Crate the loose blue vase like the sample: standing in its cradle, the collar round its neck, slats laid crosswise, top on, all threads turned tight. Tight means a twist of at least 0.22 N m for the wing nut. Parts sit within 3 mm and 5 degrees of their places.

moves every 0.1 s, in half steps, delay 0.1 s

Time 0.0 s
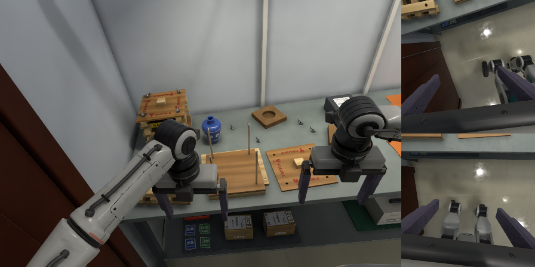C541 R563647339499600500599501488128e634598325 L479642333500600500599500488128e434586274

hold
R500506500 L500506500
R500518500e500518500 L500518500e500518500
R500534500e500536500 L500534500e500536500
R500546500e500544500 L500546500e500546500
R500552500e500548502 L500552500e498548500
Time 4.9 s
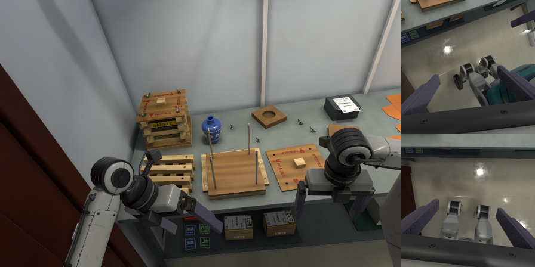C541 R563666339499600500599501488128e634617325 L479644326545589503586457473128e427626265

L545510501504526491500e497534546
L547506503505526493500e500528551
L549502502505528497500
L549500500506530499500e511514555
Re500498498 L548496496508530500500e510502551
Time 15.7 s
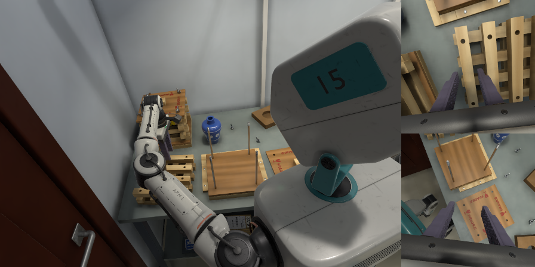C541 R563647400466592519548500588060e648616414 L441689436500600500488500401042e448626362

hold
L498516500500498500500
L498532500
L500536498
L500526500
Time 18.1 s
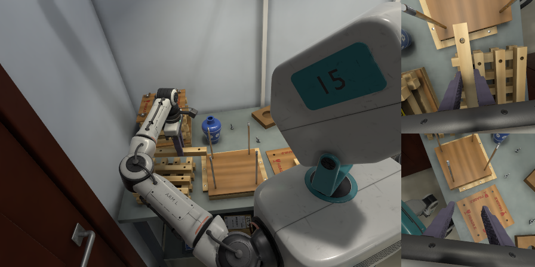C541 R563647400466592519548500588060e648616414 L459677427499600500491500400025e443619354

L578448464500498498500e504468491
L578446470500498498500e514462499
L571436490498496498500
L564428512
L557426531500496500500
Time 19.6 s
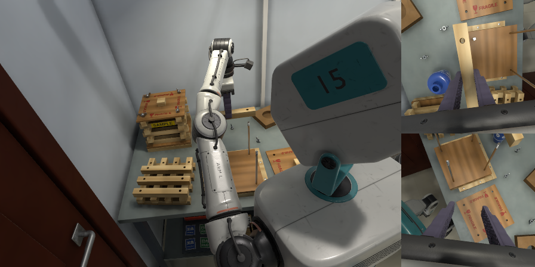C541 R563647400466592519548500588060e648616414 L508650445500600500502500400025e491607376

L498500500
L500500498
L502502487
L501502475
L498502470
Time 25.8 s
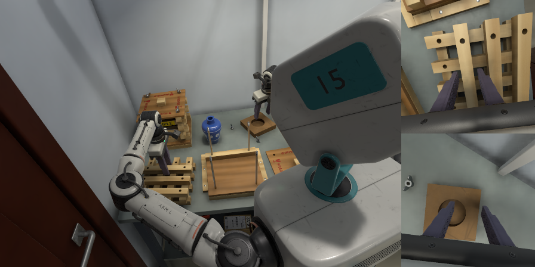C541 R553702501490597522592500540060e604640426 L439695422500600500489500401042e435627347

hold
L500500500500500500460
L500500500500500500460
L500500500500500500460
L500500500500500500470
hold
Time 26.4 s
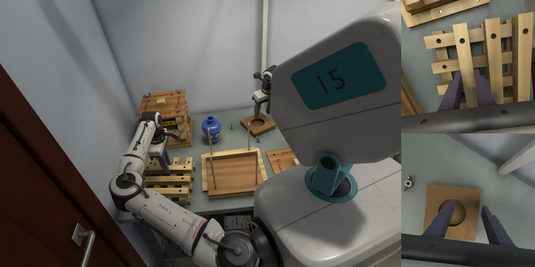C541 R553701501490597522592500540060e604640426 L439696422500600500489500401025e435628347

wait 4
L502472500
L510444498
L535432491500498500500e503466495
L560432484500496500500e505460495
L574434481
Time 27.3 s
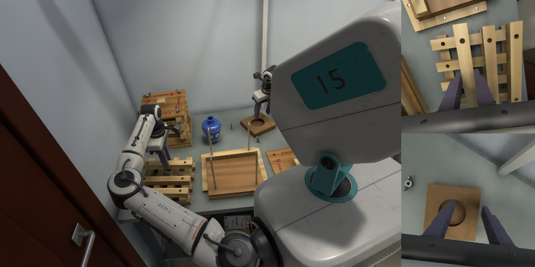C541 R553701501490597522592500540060e604640426 L441688422500600500489500401025e436623346

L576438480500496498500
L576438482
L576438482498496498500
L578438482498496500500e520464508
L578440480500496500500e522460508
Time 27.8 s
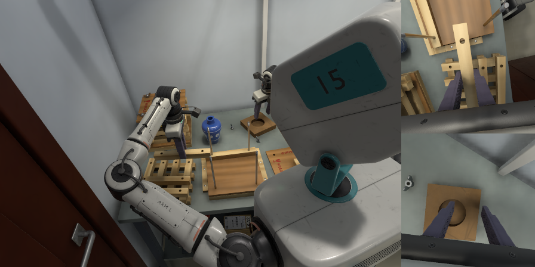C541 R553701501490597522592500540060e604640426 L461670417500600500493500400025e438614346

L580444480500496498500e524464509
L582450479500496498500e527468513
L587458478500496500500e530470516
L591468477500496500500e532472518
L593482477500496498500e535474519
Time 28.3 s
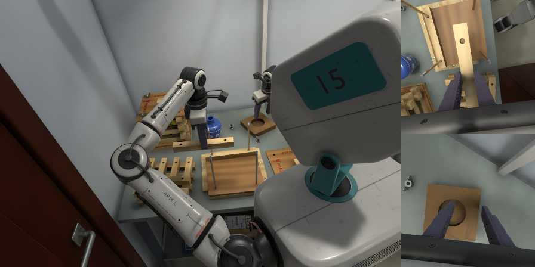C541 R553702501491597522592500540060e604640426 L486654410500600500498500400025e445604349

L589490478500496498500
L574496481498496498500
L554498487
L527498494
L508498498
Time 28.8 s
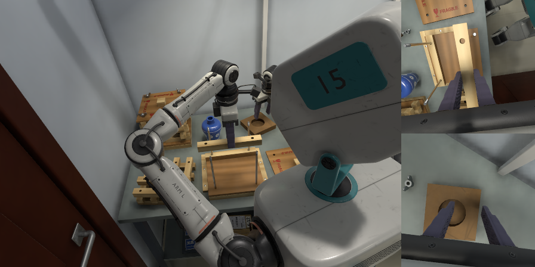C541 R553701501490597522592500540060e604640426 L508651405500600499501499400025e454599354

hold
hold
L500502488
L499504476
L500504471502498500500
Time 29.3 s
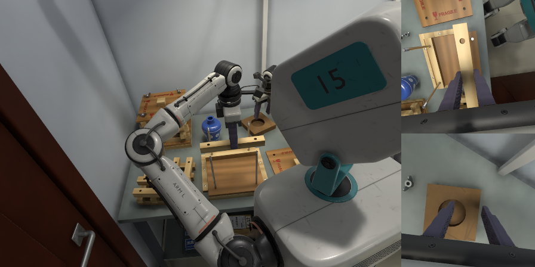C541 R553702501490597522592500540060e604640426 L509651403500600499501499400025e454599354

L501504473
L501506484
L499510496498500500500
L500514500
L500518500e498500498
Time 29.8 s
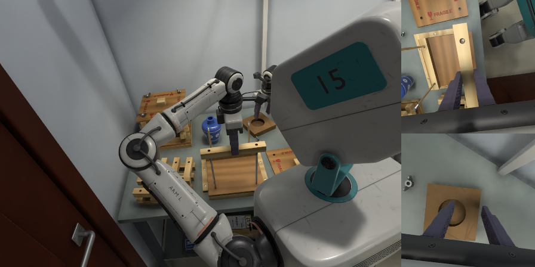C541 R553702501490597522592500540060e604640426 L509653398500600500502500400025e451600352

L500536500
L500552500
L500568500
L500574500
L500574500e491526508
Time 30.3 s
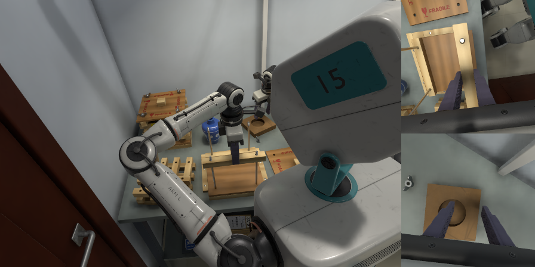C541 R553702501490597522592500540060e604640426 L509667398500600500502500400025e449604353

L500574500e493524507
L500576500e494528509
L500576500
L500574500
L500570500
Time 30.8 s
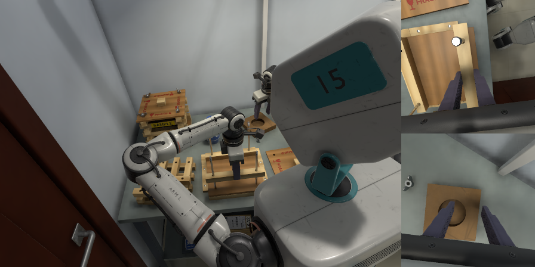C541 R553702501490597522592500540060e604640426 L509688398500600500502500400025e447612356

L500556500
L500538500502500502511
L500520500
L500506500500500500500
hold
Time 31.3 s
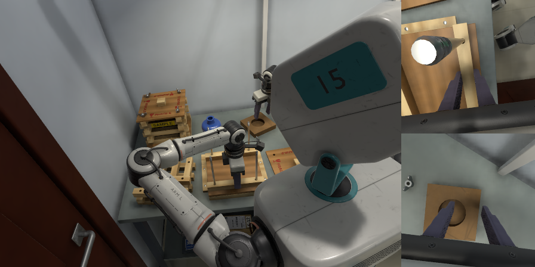C541 R553701501490597522592500540060e604640426 L509700398500600500502500400031e447619358

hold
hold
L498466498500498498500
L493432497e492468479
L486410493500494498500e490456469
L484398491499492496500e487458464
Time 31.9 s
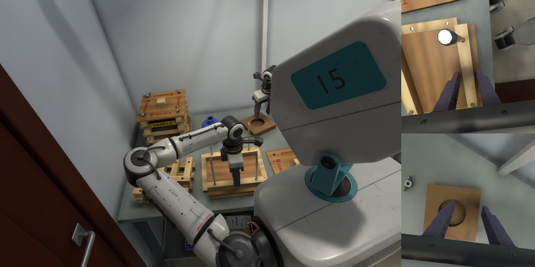C541 R553702501490597522592500540060e604640426 L508692398501600500503500400036e446616356

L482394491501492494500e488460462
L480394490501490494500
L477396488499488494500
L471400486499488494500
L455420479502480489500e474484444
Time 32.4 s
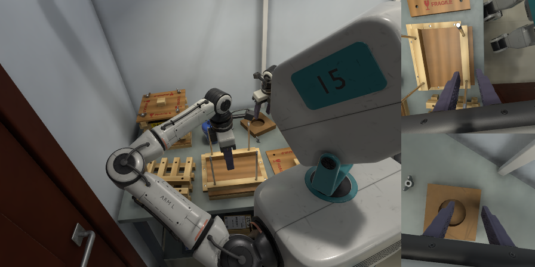C541 R553702501490597522592500540060e604640426 L503666395505600501511501401036e442605345

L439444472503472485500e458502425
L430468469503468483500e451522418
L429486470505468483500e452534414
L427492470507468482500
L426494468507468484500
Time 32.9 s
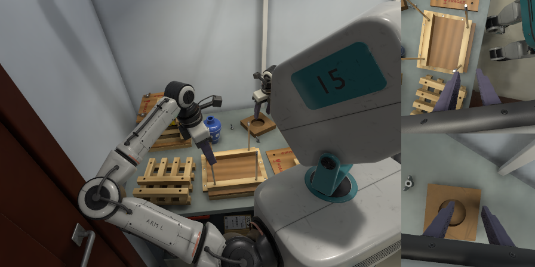C541 R553702501490597522592500540060e604640426 L486649388519598508537500407036e431608325

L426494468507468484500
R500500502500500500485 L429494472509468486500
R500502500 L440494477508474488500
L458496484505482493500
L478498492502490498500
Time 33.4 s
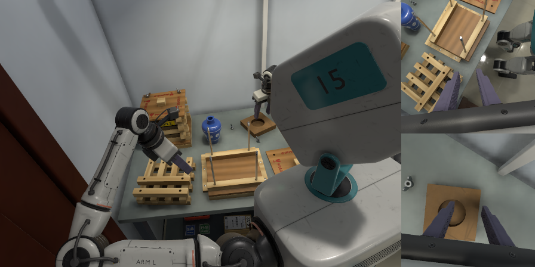C541 R553701501490597522592500540055e604640426 L467647380529593523562500422036e424621302

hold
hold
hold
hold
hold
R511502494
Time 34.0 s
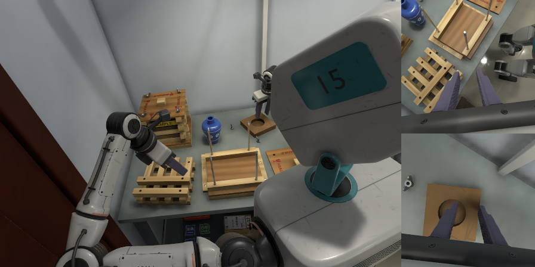C541 R553702501490597522592500540045e604640426 L464647379529592525566500425036e424622299

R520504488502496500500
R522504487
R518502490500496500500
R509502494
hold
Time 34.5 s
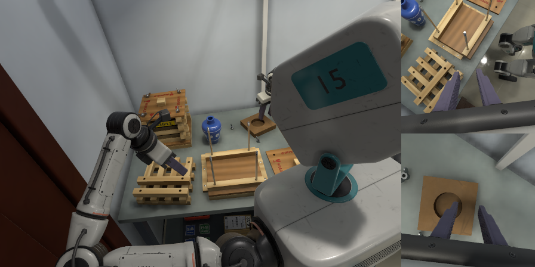C541 R557702499490597523591499541045e613641427 L464647379529592525566500425036e424622299

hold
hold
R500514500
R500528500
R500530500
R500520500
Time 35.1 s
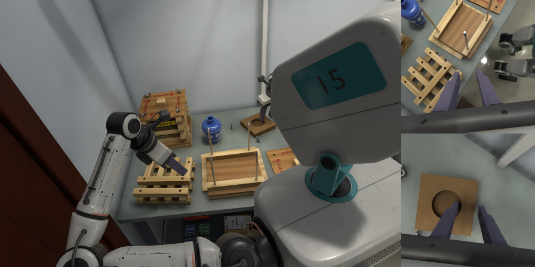C541 R557706499490597523591499542045e613643426 L464647379529592525566500425036e424622299

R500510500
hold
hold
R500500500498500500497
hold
